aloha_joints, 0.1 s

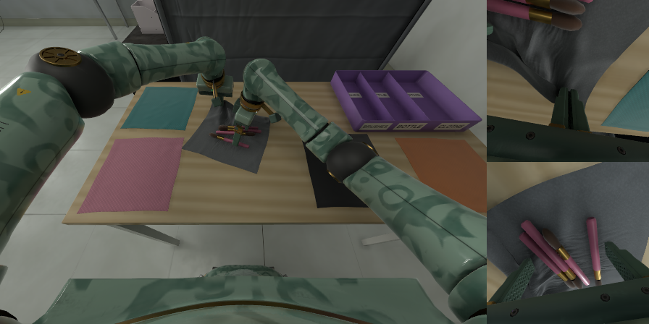R joints 70 2 -49 69 88 -119 20, 596 3 31, 7 20 -98, -93 37 2, 107. L joints 105 6 -111 49 110 -71 60, 720 89 57, 34 0 -94, 9 100 3, 3. Torso joints 224. Base. Head 0 57. Camera 187 0 463, 54 0 -84, 0 -100 0
[1.825, 0.111, -1.934, 0.855, 1.914, -1.245, 1.053, 0.02, 1.223, 0.031, -0.847, 1.206, 1.539, -2.085, 0.353, 0.97, 0.224, 0.000, 0.000, 0.000, -0.002, 0.999]

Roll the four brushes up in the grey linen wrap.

[1.824, 0.111, -1.934, 0.854, 1.914, -1.245, 1.053, 0.03, 1.215, 0.031, -0.849, 1.202, 1.525, -2.070, 0.341, 0.97, 0.224, 0.000, 0.000, 0.000, -0.005, 0.998]
